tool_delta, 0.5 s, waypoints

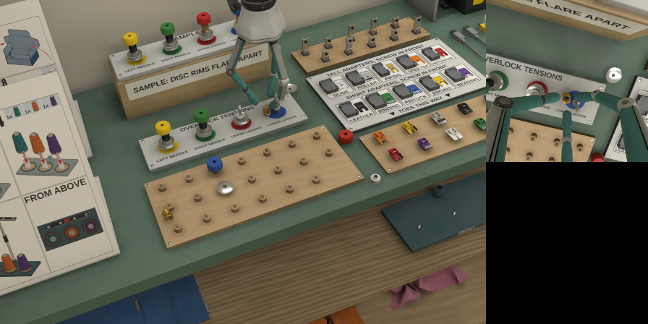R -17 691 874, 0 100 0, 99 0 10, 26, tips 0 -20 199, 17 10 200, -17 10 199. Base. Camera 732, -6 70 71, 100 9 0

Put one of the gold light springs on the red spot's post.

R501500523500500500499t500500500i500500500m500500500 B500500500
